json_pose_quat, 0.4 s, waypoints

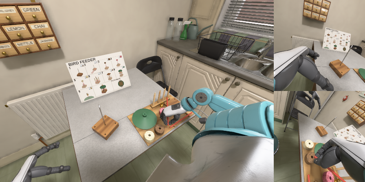R 253 -413 862, 0 0 -100, 83 56 0, 3, tips 15 38 124, 21 55 125, 4 56 125. L 453 32 896, 0 -82 -57, -100 0 0, 96, tips 15 12 123, 21 -106 124, 4 -106 125. Base. Head -45 41. Camera 129 -60 1368, 54 -54 -65, -70 -71 0
{"right": {"position": [0.253, -0.413, 0.862], "rotation": [0.000, 0.469, 0.883, -0.001], "gripper": 0.003, "thumb": [0.015, 0.038, 0.124], "index": [0.021, 0.055, 0.125], "middle": [0.004, 0.056, 0.125]}, "left": {"position": [0.453, 0.032, 0.896], "rotation": [0.326, 0.628, -0.626, 0.328], "gripper": 0.096, "thumb": [0.015, 0.012, 0.123], "index": [0.021, -0.106, 0.124], "middle": [0.004, -0.106, 0.125]}, "base": [0.000, 0.000, 0.000], "head": [-0.782, 0.707]}

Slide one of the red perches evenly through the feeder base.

{"right": {"position": [0.256, -0.366, 0.870], "rotation": [-0.005, 0.266, 0.964, 0.003], "gripper": 0.000, "thumb": [0.016, 0.050, 0.120], "index": [0.020, 0.047, 0.122], "middle": [0.004, 0.054, 0.124]}, "left": {"position": [0.453, 0.032, 0.895]}, "head": [-0.780, 0.708]}
